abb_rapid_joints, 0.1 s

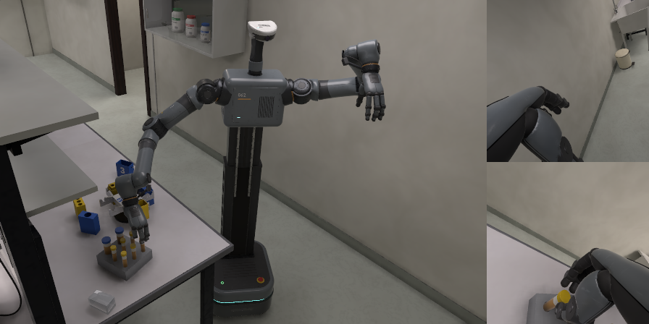R joints 6 56 -7 79 76 -51 -32, 547 -506 130, 0 0 -100, 93 36 0, 25, tips 17 25 123, 25 66 125, 6 67 125, -13 40 67. L joints 54 93 -9 114 93 -96 39, 505 337 658, 0 0 -100, -100 0 0, 96, tips 17 13 122, 29 -106 123, 6 -107 125, -18 -107 121. Torso joints 915. Base. Camera 1763 -336 1238, -84 15 -53, 14 99 6
T_ROB_R: MoveAbsJ [6.0,55.9,-7.3,79.2,75.6,-50.8,-31.9], vmax, fine, tool0;
T_ROB_R: g_MoveTo 24.8;
T_ROB_R: Set_thumb [17.0,25.4,123.5];
T_ROB_R: Set_index [25.3,66.4,125.0];
T_ROB_R: Set_middle [5.6,67.1,124.7];
T_ROB_R: Set_ring [-13.1,39.9,67.1];
T_ROB_L: MoveAbsJ [54.1,92.8,-8.7,114.0,92.6,-96.1,38.6], vmax, fine, tool0;
T_ROB_L: g_MoveTo 96.0;
T_ROB_L: Set_thumb [16.9,12.7,121.9];
T_ROB_L: Set_index [29.1,-106.0,123.5];
T_ROB_L: Set_middle [5.6,-106.9,124.6];
T_ROB_L: Set_ring [-18.0,-107.0,121.0];
Set_torso [914.8];
Set_base [0.0,0.0,0.0];

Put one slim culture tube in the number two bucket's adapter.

T_ROB_R: MoveAbsJ [6.3,55.1,-7.8,78.1,75.5,-50.0,-32.8], vmax, fine, tool0;
T_ROB_R: g_MoveTo 11.9;
T_ROB_R: Set_thumb [17.0,33.4,123.5];
T_ROB_R: Set_index [24.3,60.4,125.0];
T_ROB_R: Set_middle [5.6,62.1,124.7];
T_ROB_R: Set_ring [-13.1,39.9,67.2];
T_ROB_L: MoveAbsJ [53.9,93.0,-8.5,114.1,92.7,-96.1,38.6], vmax, fine, tool0;
